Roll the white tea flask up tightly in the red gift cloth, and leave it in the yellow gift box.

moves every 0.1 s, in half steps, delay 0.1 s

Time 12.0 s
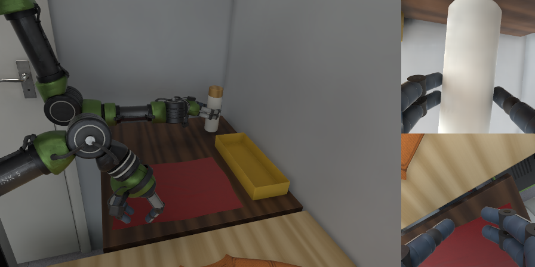C529 R473620364502598517401500513030t500476646i512523647m488523646e382585314 L518615511581531551448496585053t500535645i512465647m488465647e399592444

L464468409502526547500
L460478395504532554500
L457482387507536560500
L457488386508540562500
L457492386508542562500
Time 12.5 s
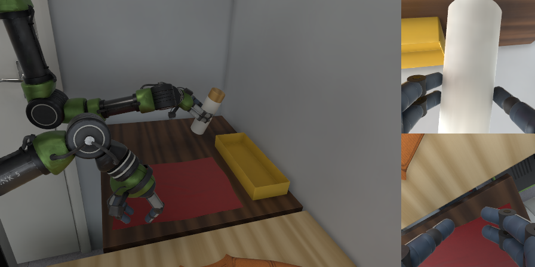C529 R473620364502598517401500513030t500476646i512523647m488523646e382585314 L509611489571561534475477594053t500534645i512464647m488465647e390593440

L459496388509544560500
L461502389511546559500
L462506391512548555500
L463510394512550555500
L462512396513550553500
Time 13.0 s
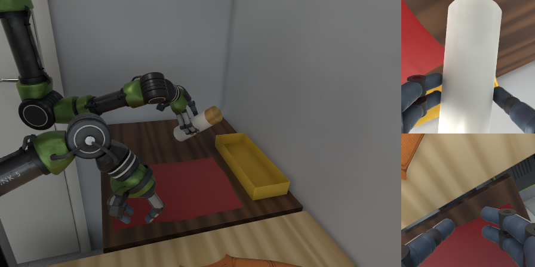C529 R473620364502598517401500513030t500476646i512523647m488523646e382585314 L500612464547586520521467592053t500534645i512464647m488465647e388593439

L464516396514552551500
L464518396515554548500
L465522399517556548500
L465526401518558546500
L467528401518558545500
